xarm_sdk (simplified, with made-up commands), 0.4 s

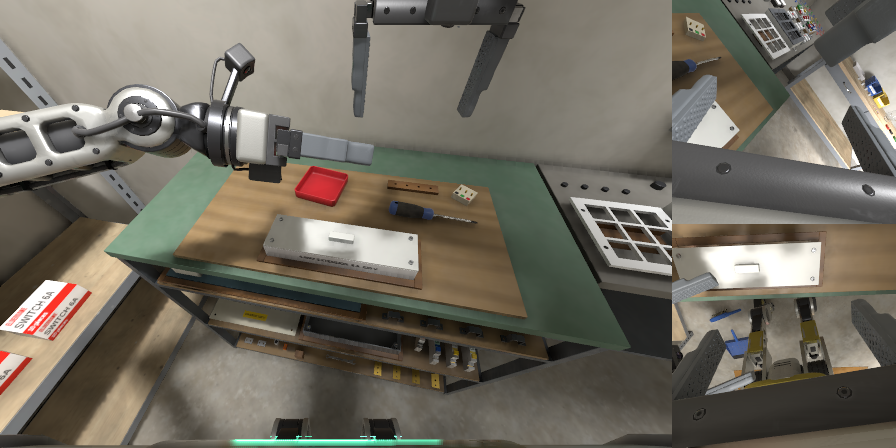R 394 -86 327, 0 0 -100, 0 -100 0, 110. L 380 -13 270, 9 -97 -24, -81 -21 55, 110. Base. Head 0 50. Camera 117 0 451, 64 0 -77, 0 -100 0
right.set_servo_cartesian([394.3, -86.5, 326.8, 180.0, 0.0, 0.0])
right.set_gripper_position(850)
left.set_servo_cartesian([380.1, -12.9, 270.2, 113.1, -53.0, -13.4])
left.set_gripper_position(850)
base.move(0.0, 0.0, 0.0)
head.move(-0.1, 50.4)

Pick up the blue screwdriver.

right.set_servo_cartesian([394.3, -86.7, 326.7, 180.0, 0.0, 0.0])
left.set_servo_cartesian([424.6, 12.9, 234.4, 92.6, -18.7, 22.2])
base.move(-0.2, 0.0, 0.0)
head.move(0.0, 50.3)
